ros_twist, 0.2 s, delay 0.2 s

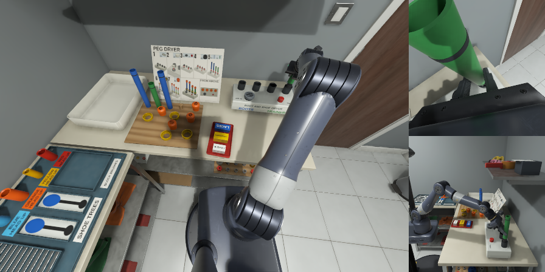R 719 -340 189, 63 -33 -71, -46 -89 0, 31. Base. Head 0 56. Camera 13 152 643, 56 0 -83, 0 -100 0

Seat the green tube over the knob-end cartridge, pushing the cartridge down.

twist: {linear: {x: 0.000, y: 0.000, z: 0.000}, angular: {x: 0.00, y: 0.00, z: 0.00}}
gripper: {position: 0.000}
cmd_vel: {linear: {x: 0.000, y: 0.000}, angular: {z: 0.00}}
head: {pan: 0.00, tilt: 0.00}
